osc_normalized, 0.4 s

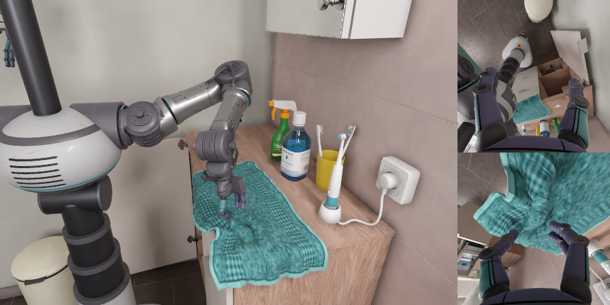R -110 -380 897, 2 -22 -98, 78 -61 15, 37, tips 0 -24 96, 8 24 97, -8 23 97. L 262 170 1188, 0 0 -100, 94 -34 0, 83, tips 0 50 96, 8 -49 97, -8 -49 97. Camera -618 -322 1290, 90 -8 -43, -10 -100 -1

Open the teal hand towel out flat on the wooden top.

[0.348, -0.110, 0.080, 0.065, 0.126, 0.743, 0.07, 0.000, 0.000, 0.000, 0.000, 0.000, 0.000, 0.000, 0.000, 0.000, 0.000, 0.000, 0.000, 0.000, 0.000, 0.000, -1.00, 0.000, 0.000, 0.000, 0.000, 0.000, 0.000, 0.000, 0.000, 0.000]
